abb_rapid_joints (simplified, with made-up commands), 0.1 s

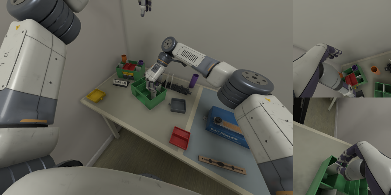R joints 88 0 -85 49 124 -94 -93, 534 79 134, -3 2 -100, -81 59 4, 0, tips 15 41 124, 25 52 124, 6 53 124, -10 43 56, -22 41 51. L joints 117 17 -83 44 80 -86 27, 718 167 439, 0 0 -100, -100 0 0, 96, tips 15 12 123, 21 -106 124, 4 -106 125, -13 -107 122, -28 -104 102. Torso joints 627. Base. Head 14 49. Camera 124 18 536, 64 16 -75, 24 -97 0
T_ROB_R: MoveAbsJ [87.7,-0.2,-85.5,49.2,124.3,-94.2,-92.5], v10, fine, tool0;
T_ROB_R: g_MoveTo 0.0;
T_ROB_R: Set_thumb [14.8,40.5,123.5];
T_ROB_R: Set_index [25.0,51.8,124.5];
T_ROB_R: Set_middle [6.4,52.6,124.0];
T_ROB_R: Set_ring [-9.8,43.4,56.1];
T_ROB_R: Set_little [-21.5,41.5,51.3];
T_ROB_L: MoveAbsJ [116.8,17.4,-83.0,44.3,80.4,-85.7,26.7], v10, fine, tool0;
T_ROB_L: g_MoveTo 96.0;
T_ROB_L: Set_thumb [15.1,12.0,123.1];
T_ROB_L: Set_index [21.1,-105.7,124.2];
T_ROB_L: Set_middle [4.0,-106.2,125.3];
T_ROB_L: Set_ring [-12.5,-106.9,121.5];
T_ROB_L: Set_little [-28.1,-104.4,102.2];
Set_torso [627.3];
Set_base [0.0,0.0,0.0];
Set_head [13.8,48.8];

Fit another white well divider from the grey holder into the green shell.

T_ROB_R: MoveAbsJ [86.6,-0.2,-88.8,48.8,125.5,-92.0,-94.8], v200, fine, tool0;
T_ROB_R: Set_thumb [19.2,72.7,106.8];
T_ROB_R: Set_index [20.2,37.2,117.7];
T_ROB_R: Set_middle [4.8,37.2,114.8];
T_ROB_R: Set_ring [-10.3,42.9,55.9];
T_ROB_R: Set_little [-21.1,41.5,51.3];
T_ROB_L: MoveAbsJ [117.1,16.5,-83.0,42.4,80.5,-85.9,25.7], v80, fine, tool0;
Set_torso [622.5];
Set_head [13.7,48.8];
